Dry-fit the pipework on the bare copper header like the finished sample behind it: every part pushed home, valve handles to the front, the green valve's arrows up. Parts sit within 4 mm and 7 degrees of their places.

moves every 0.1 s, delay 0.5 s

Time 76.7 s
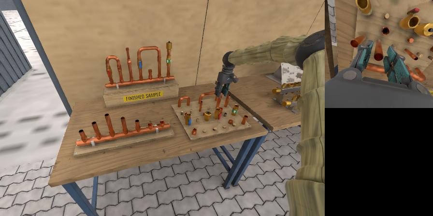C537 R596634469500600500403500474039e604532357 E486537

hold
R499499500
hold
hold
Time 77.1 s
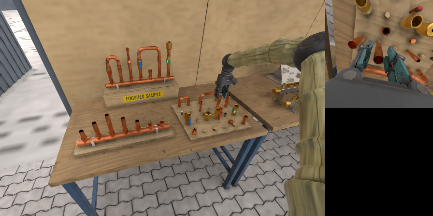C537 R596635469500600500404500474039e604532357 E486537

hold
R499496499
R499489499
R500480499
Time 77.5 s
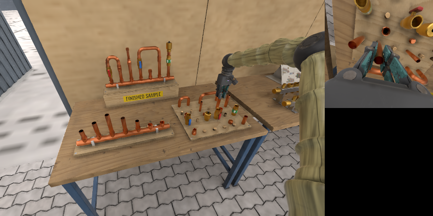C537 R596635469500600500404500474019e604533357 E486537

R500473499
R496469498
R490468496
R480472490e499481490
R468478483e498478489
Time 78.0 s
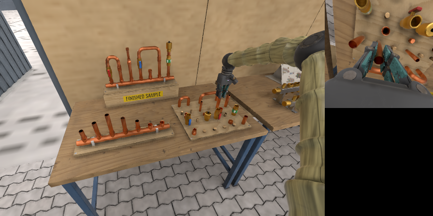C537 R595634469500600500404500474018e604531357 E486537

R459483479e494476489
R454485477e491475490
R452488476e489477491
R452491476e487478492
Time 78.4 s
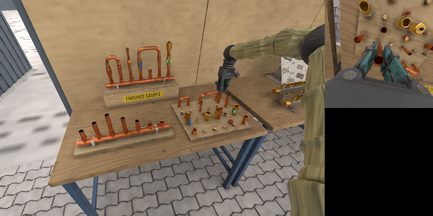C537 R594622468500600500403500474018e603525354 E486537

R452494476e486481494
R452496477e485482495
R452498476e483484496
R451498476e481485496
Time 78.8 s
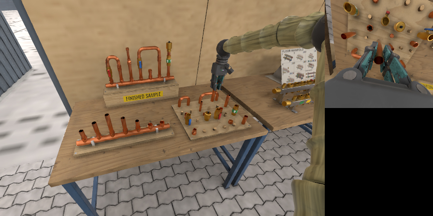C537 R578614460500600500403500474018e601515349 E486537

R452499476e480486497
R452499476e479486498
R452499476e478486498
R452499476e476488498
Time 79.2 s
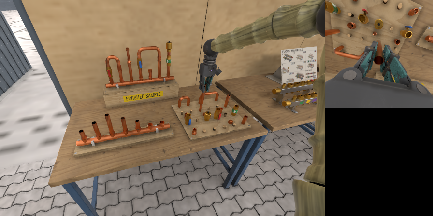C537 R557612451500600500403500474018e595506346 E486537

R452499476e475489498
R452499476e474489498
R452498477e473489499
R452498477e472490499
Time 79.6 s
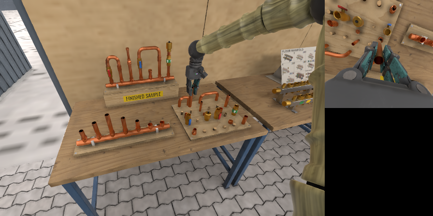C537 R537611441500600500404500474018e586499345 E486537

R453499476e471491498
R452499476e471492497
R454500477e471494498
R457501479e472495499
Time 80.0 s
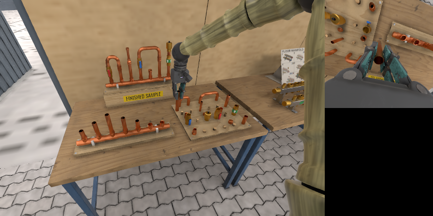C537 R516611431500600500404500474018e575493344 E486537

R466503483e477497500
R477506488e484500501
R488506493e491502502
R496503498e497502501
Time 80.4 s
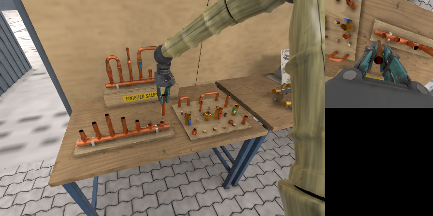C537 R493611419500600500403500474018e559489343 E486537

Re500501500
R500499500
hold
hold
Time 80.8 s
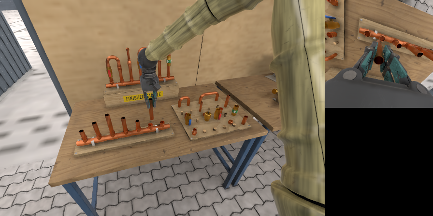C537 R479613413500600500404500474018e551488343 E486537

hold
hold
hold
R501500500
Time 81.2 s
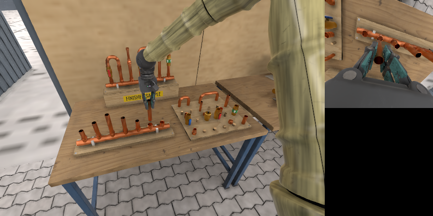C537 R479613413500600500404500474018e551488343 E486537

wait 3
R499502495
R499505491
R500507491
R500508493
R499509497
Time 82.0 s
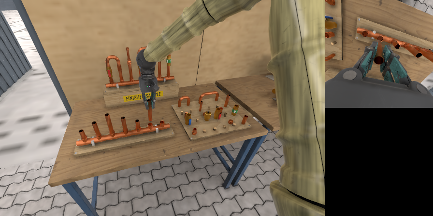C537 R479613413500600500404500474018e551488343 E486537

R499509499
R500509500
R500510500
R500511500e498506506
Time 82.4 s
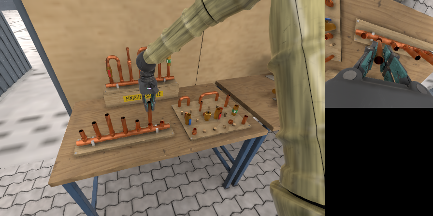C537 R479615410500600500403500474018e550488342 E486537

R500511499e498505506
R500506499e499503503
R500503499e499502502
hold
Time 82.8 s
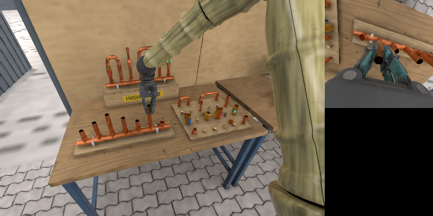C537 R479619410500600500404500474018e549489344 E486537

hold
R500500500500500500500
hold
hold
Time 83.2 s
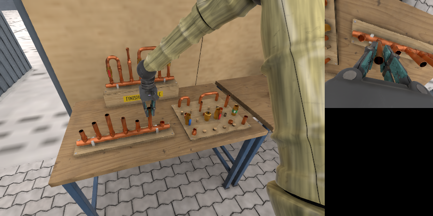C537 R479623410500600500404500474019e549490345 E486537

hold
R500500500500500500516
hold
hold
hold
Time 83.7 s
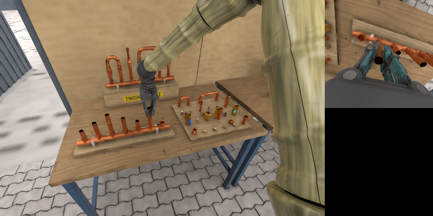C537 R479623410500600500404500474019e549490345 E486537

hold
R499496499
R499492499
R500485499
R500479500
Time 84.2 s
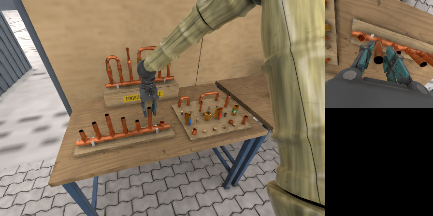C537 R479623410500600500404500474035e549490345 E486537

R503474502
R507473503500500499504
R519481509e519497496
R532492516e527504502
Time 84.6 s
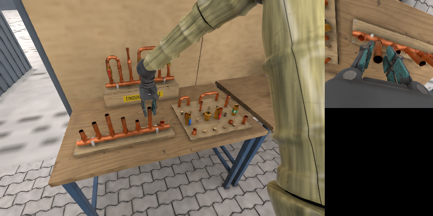C537 R479621410500600500404500474035e549490344 E486537

R543502522
R548507524
R549508524500500500500
R549508524e532513506
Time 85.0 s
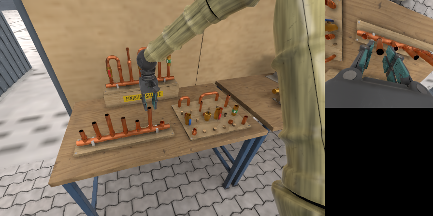C537 R481610411500600501404501474039e554486340 E486537

R551509525e532515506
R551510525e530515505
R550508525
R549507524
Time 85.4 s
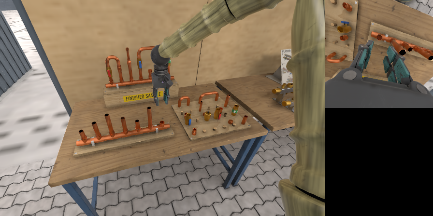C537 R497610418500600500404500474039e564488341 E486537

R550508524
R550509525e526518505
R550509525e526520505
R550508525
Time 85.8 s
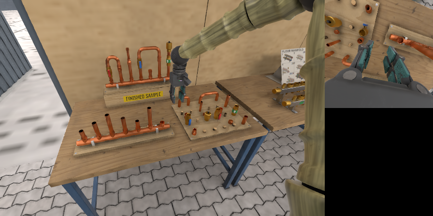C537 R519614429500600500404500474039e578494344 E486537

R550508524
R549507524
R549508525e518523506
R550508525
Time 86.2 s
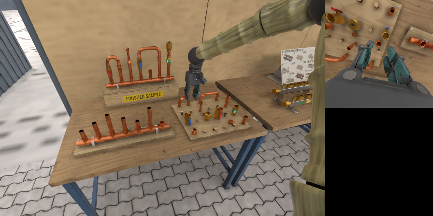C537 R541618440500600500404500474039e589502346 E486537

R550509525
R550508524
R549508524
R549508525e510529510
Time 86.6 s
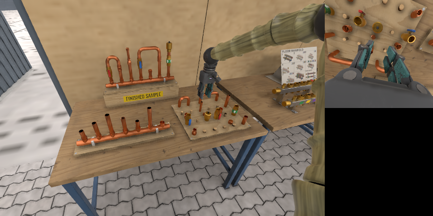C537 R566622451500600500404500474039e600513349 E486537

R547509524
R544510522
R533510517
R520509511501500500500
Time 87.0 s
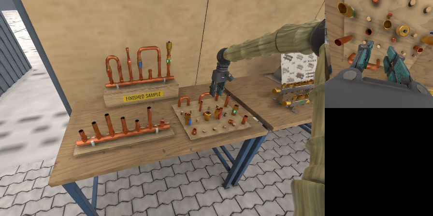C537 R585625461500600500404500474039e604521351 E486537

R508506505
hold
hold
hold
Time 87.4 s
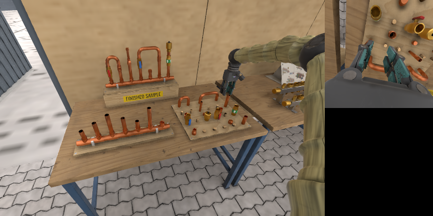C537 R606630471500600499404500474039e607534356 E486537

hold
hold
hold
hold
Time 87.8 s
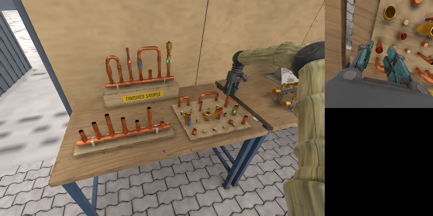C537 R612633474500600500404500474039e607539359 E486537

hold
R499498499
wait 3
R499508500
R499517499
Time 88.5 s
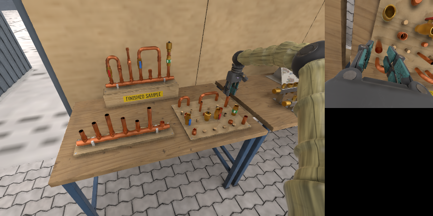C537 R612633474500600500404500474039e607539358 E486537

R499524499
R500523500
R499518500
R499511500
R499504499
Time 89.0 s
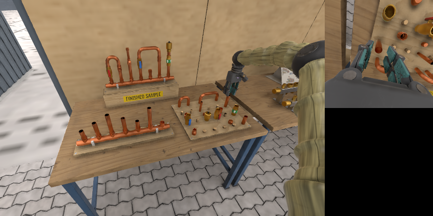C537 R612633474500600500404500474039e607539359 E486537

hold
hold
R499499500500500500461
hold
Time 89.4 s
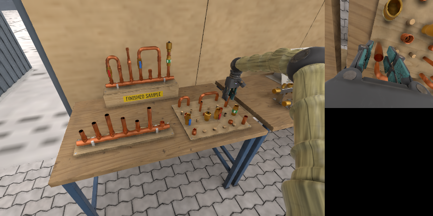C537 R612643473500600500404500474039e606544360 E486537

hold
hold
hold
hold
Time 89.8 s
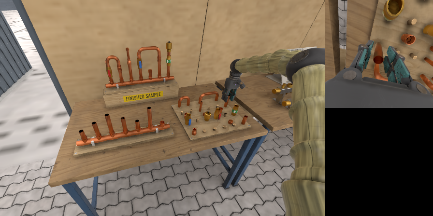C537 R612645473500600500404500474039e606544361 E486537

R499498499
R499492499
R500485499
R499476500e503492496
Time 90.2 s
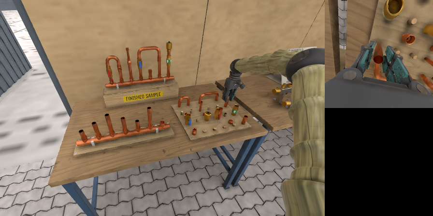C537 R612645474500600500404500474020e606544361 E486537

R498471499
R494470497
R487472493
R474479487
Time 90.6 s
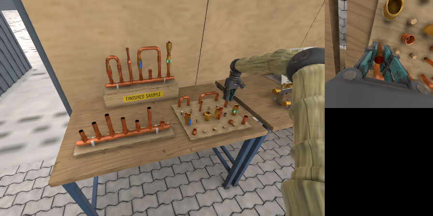C537 R612644473500600500404500474018e606543360 E486537

R463487481
R456493478e497474489
R453495476e496476490
R452495476e493477491
